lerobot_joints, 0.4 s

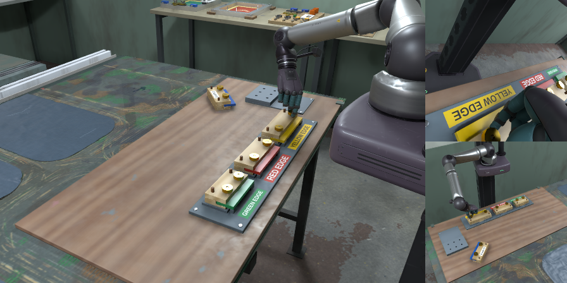R joints 67 87 65 71 128 -94 43, 433 -247 60, 0 -1 -100, -70 72 -1, 9, tips 15 29 124, 16 62 126, 7 45 63, -10 43 56, -22 42 51. Torso joints 776. Base. Camera -96 808 602, 55 -67 -50, -77 -64 1
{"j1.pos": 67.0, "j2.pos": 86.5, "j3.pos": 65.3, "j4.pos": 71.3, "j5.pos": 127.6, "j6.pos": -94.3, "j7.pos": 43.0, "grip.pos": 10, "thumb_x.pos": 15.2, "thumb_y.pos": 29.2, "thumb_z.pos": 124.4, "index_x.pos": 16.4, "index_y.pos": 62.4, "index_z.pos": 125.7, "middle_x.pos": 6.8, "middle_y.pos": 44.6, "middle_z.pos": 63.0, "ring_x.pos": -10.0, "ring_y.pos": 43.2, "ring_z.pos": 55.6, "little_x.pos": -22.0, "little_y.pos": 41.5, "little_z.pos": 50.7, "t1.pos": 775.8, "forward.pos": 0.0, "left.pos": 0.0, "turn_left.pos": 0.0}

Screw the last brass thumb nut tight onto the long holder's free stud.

{"j1.pos": 77.9, "j2.pos": 87.9, "j3.pos": 68.0, "j4.pos": 76.9, "j5.pos": 134.9, "j6.pos": -78.5, "j7.pos": 70.0, "grip.pos": 0, "thumb_x.pos": 20.0, "thumb_y.pos": 49.2, "thumb_z.pos": 118.4, "index_x.pos": 18.3, "index_y.pos": 44.7, "index_z.pos": 119.3, "middle_x.pos": 6.7, "middle_y.pos": 44.1, "middle_z.pos": 63.6, "ring_x.pos": -10.3, "ring_y.pos": 42.5, "ring_z.pos": 55.8, "little_x.pos": -21.6, "little_y.pos": 41.5, "little_z.pos": 50.6, "t1.pos": 776.1, "forward.pos": 0.0, "left.pos": 0.0, "turn_left.pos": 0.0}
